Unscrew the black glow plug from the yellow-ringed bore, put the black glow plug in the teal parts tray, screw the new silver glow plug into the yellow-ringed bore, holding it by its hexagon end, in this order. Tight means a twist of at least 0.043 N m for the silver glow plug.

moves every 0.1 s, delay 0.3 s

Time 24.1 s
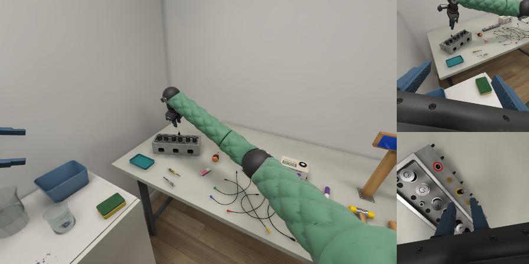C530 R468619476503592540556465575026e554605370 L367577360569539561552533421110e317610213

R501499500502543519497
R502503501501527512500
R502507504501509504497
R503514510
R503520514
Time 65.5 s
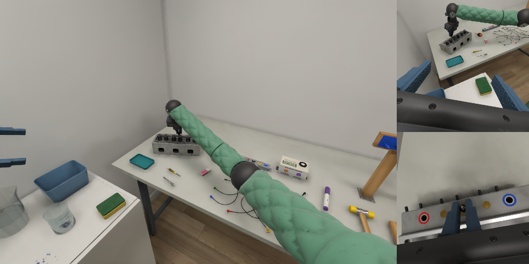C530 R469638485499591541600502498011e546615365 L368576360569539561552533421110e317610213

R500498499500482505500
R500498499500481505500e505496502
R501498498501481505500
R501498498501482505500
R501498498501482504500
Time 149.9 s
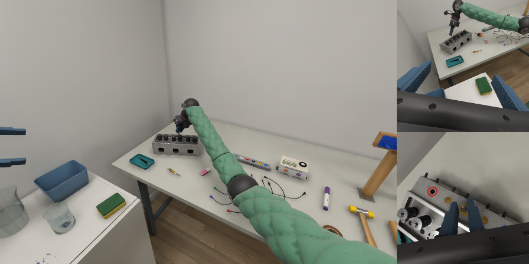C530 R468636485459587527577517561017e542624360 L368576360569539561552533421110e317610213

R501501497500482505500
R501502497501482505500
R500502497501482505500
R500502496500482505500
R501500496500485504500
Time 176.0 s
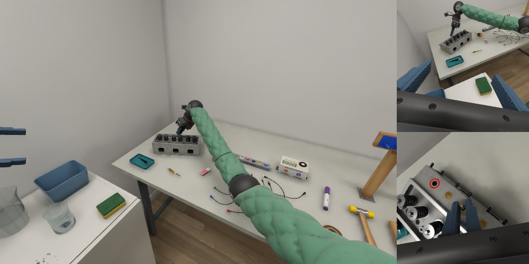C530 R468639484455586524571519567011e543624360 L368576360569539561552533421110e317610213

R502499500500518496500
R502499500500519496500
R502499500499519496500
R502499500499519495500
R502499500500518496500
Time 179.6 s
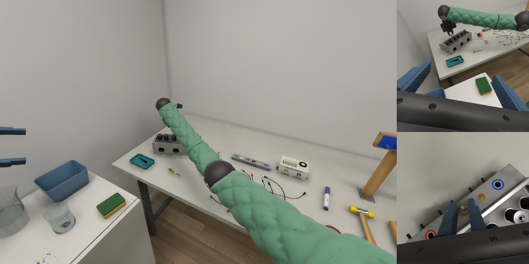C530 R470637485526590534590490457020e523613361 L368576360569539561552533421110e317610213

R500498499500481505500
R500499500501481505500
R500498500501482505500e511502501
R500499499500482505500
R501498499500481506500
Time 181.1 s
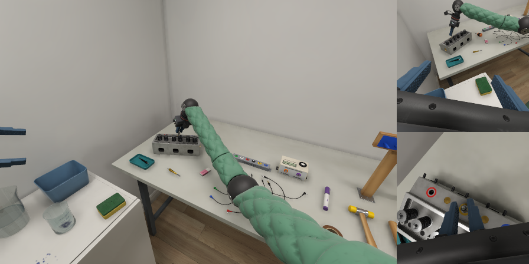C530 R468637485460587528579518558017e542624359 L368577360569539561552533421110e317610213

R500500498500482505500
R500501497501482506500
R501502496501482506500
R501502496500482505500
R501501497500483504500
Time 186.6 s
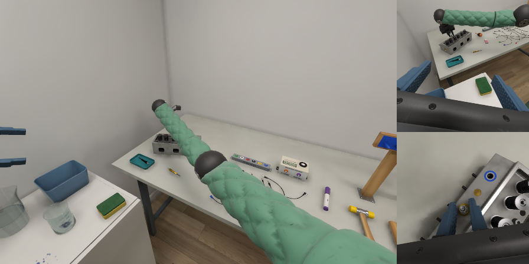C530 R471639484544587522570483431021e512600362 L368576360569539561552533421110e317610213

R500491498500500501512
R498483497
R497477497500500500528
R495471494
R493466490500500500508
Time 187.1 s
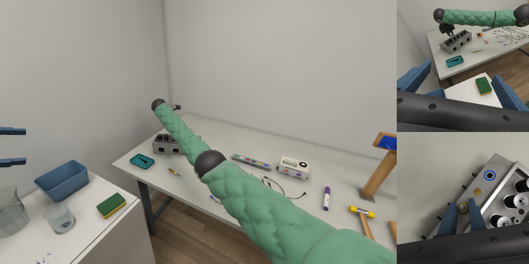C530 R470637484543588522570483431032e512598363 L368577360569539561552533421110e317610213

R492463488
R493464487
R496473489
R498483493
R500491496500500500500
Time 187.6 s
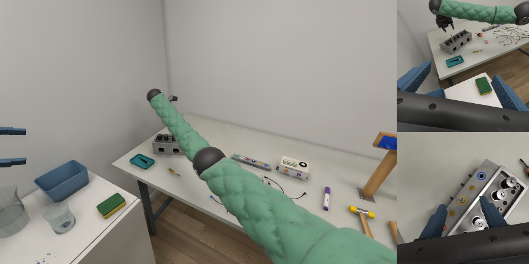C530 R466620480543587522570483431060e511596363 L368577360569539561552533421110e317610213

R501496498
hold
hold
hold
hold
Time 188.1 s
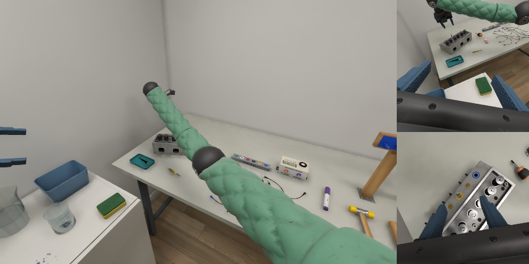C530 R464614478543587522570483431060e510595363 L368577360569539561552533421110e317610213

hold
hold
hold
hold
hold
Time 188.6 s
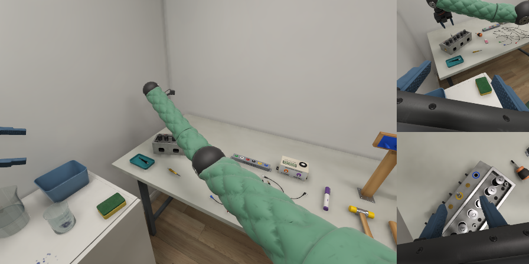C530 R464614478543587522570483431060e510595363 L368577360569539561552533421110e317610213

hold
hold
hold
hold
hold
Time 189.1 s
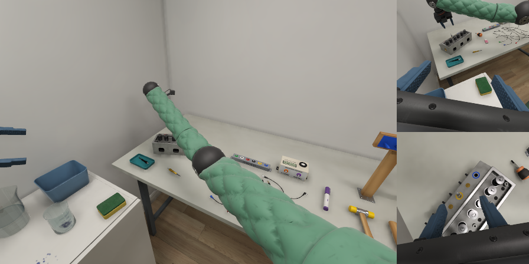C530 R464614478543587522570483431060e510595363 L368577360569539561552533421110e317610213

done
